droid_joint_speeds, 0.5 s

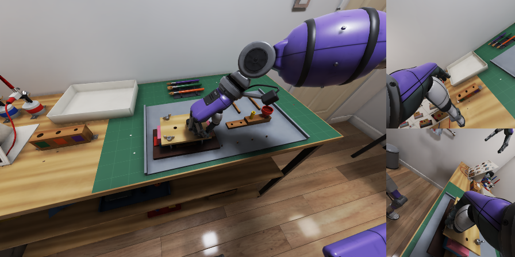R joints 144 56 -121 117 124 -45 -46, 423 -116 103, -1 0 -100, 3 100 0, 0, tips 10 41 123, 20 41 121, 4 57 126, -13 55 123. L joints 140 75 -71 106 87 -94 30, 476 353 328, 0 0 -100, -100 0 0, 96, tips 15 12 123, 21 -106 124, 4 -106 125, -13 -107 122. Torso joints 382. Base. Head -14 48. Camera 177 -19 420, 65 -16 -74, -24 -97 0

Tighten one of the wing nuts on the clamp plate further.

[-0.03, 0.11, 0.07, 0.22, -0.63, 0.15, 0.97, 1.00, 0.000, -0.013, 0.010, 0.000, 0.002, 0.002, 0.000, 0.007, 0.005, -0.001, 0.007, 0.001, 0.00, 0.00, 0.00, 0.00, 0.00, 0.00, 0.00, 0.00, 0.000, 0.000, 0.000, 0.000, 0.000, 0.000, 0.000, 0.000, 0.000, 0.000, 0.000, 0.000, 0.000, 0.000, 0.000, 0.000, 0.00, 0.00]
